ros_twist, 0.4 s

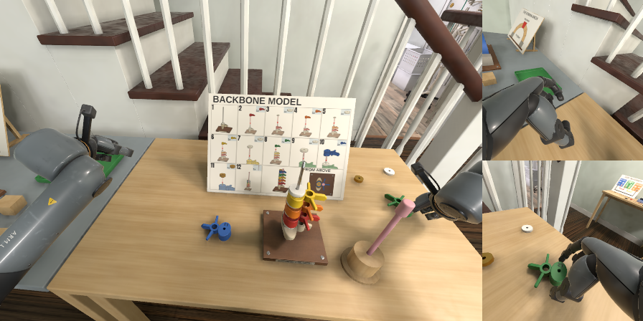R 526 -455 781, 32 19 -93, 38 -92 -6, 35, tips 17 11 123, 27 80 125, 6 44 74, -13 40 66. L 583 354 922, 66 -39 -64, -42 -90 11, 26, tips 17 -17 108, 27 -76 110, 6 -44 75, -13 -41 66. Base. Head 3 39. Camera 136 4 1260, 77 4 -63, 5 -100 0

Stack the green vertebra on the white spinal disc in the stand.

right_twist: {linear: {x: 0.001, y: -0.001, z: -0.002}, angular: {x: 0.00, y: 0.00, z: 0.00}}
right_gripper: {position: 0.032}
right_thumb: {thumb_x: 0.000, thumb_y: -0.007, thumb_z: 0.000}
right_index: {index_x: 0.002, index_y: 0.006, index_z: 0.002}
right_middle: {middle_x: 0.000, middle_y: 0.000, middle_z: 0.010}
right_ring: {ring_x: 0.000, ring_y: 0.000, ring_z: 0.007}
left_twist: {linear: {x: 0.000, y: 0.000, z: 0.000}, angular: {x: 0.00, y: 0.00, z: 0.00}}
left_gripper: {position: 0.027}
left_thumb: {thumb_x: 0.000, thumb_y: 0.000, thumb_z: 0.000}
left_index: {index_x: 0.000, index_y: 0.000, index_z: 0.000}
left_middle: {middle_x: 0.000, middle_y: 0.000, middle_z: 0.000}
left_ring: {ring_x: 0.000, ring_y: 0.000, ring_z: 0.000}
cmd_vel: {linear: {x: 0.000, y: 0.000}, angular: {z: 0.000}}
head: {pan: 0.00, tilt: 0.00}
